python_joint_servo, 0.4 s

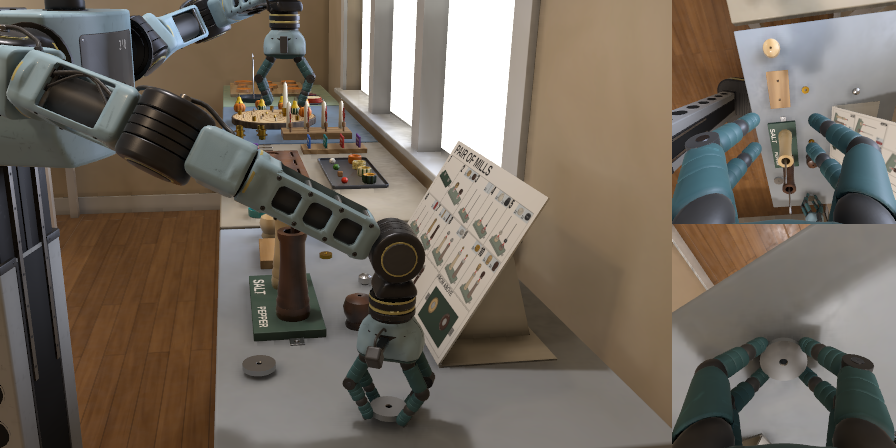R joints 80 26 -120 41 -69 61 25, 593 -301 21, 0 0 -100, -98 21 0, 30, tips 19 -24 130, 19 23 130, -19 23 131, -19 -23 131. L joints 132 79 -110 127 -71 103 56, 354 298 341, 0 0 -100, 99 13 0, 50, tips 19 33 131, 19 -33 131, -19 -33 131, -19 33 131. Torso joints 752. Base. Camera 606 -1130 542, -10 95 -31, 99 11 1
right.servo_j([1.395, 0.453, -2.088, 0.722, -1.205, 1.062, 0.429])
right.gripper.move(0.030)
right.move_thumb(0.019, -0.024, 0.130)
right.move_index(0.019, 0.023, 0.130)
right.move_middle(-0.019, 0.023, 0.131)
right.move_ring(-0.019, -0.023, 0.131)
left.servo_j([2.311, 1.380, -1.918, 2.209, -1.234, 1.792, 0.977])
left.gripper.move(0.050)
left.move_thumb(0.019, 0.033, 0.131)
left.move_index(0.019, -0.033, 0.131)
left.move_middle(-0.019, -0.033, 0.131)
left.move_ring(-0.019, 0.033, 0.131)
torso.move(0.752)
base.move(0.000, 0.000, 0.000)

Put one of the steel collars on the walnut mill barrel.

right.servo_j([1.626, 0.595, -2.133, 1.144, -1.287, 1.110, 0.684])
right.gripper.move(0.016)
right.move_thumb(0.018, -0.014, 0.127)
right.move_index(0.019, 0.007, 0.125)
right.move_middle(-0.019, 0.006, 0.125)
right.move_ring(-0.019, -0.005, 0.125)
left.servo_j([2.311, 1.381, -1.918, 2.210, -1.234, 1.792, 0.977])
left.move_thumb(0.019, 0.033, 0.132)
